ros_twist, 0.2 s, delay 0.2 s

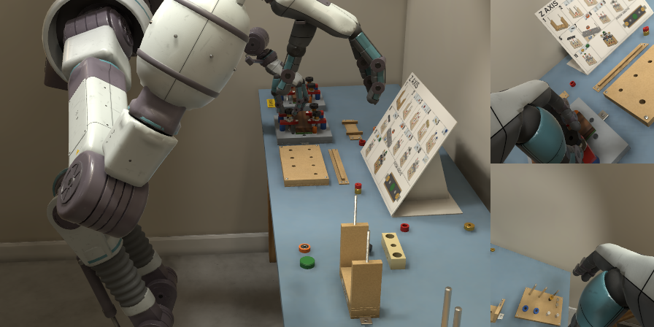R 470 -601 1352, 1 1 -100, 96 -26 1, 119, tips 21 -14 152, 30 130 154, 6 130 155. L 490 509 903, -1 0 -100, -97 25 1, 23, tips 21 -37 153, 34 -80 155, 9 -81 154. Base. Camera 331 -1613 1696, 0 91 -42, 100 -2 -3

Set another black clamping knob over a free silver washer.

right_twist: {linear: {x: 0.000, y: 0.000, z: 0.000}, angular: {x: 0.00, y: 0.00, z: 0.00}}
right_gripper: {position: 0.119}
right_thumb: {thumb_x: 0.000, thumb_y: 0.000, thumb_z: 0.000}
right_index: {index_x: 0.000, index_y: 0.000, index_z: 0.000}
right_middle: {middle_x: 0.000, middle_y: 0.000, middle_z: 0.000}
left_twist: {linear: {x: -0.001, y: -0.001, z: -0.017}, angular: {x: 0.00, y: 0.00, z: 0.00}}
left_gripper: {position: 0.009}
left_thumb: {thumb_x: 0.000, thumb_y: 0.000, thumb_z: 0.000}
left_index: {index_x: 0.000, index_y: 0.000, index_z: 0.000}
left_middle: {middle_x: 0.000, middle_y: 0.000, middle_z: 0.000}
cmd_vel: {linear: {x: 0.000, y: 0.000}, angular: {z: 0.00}}
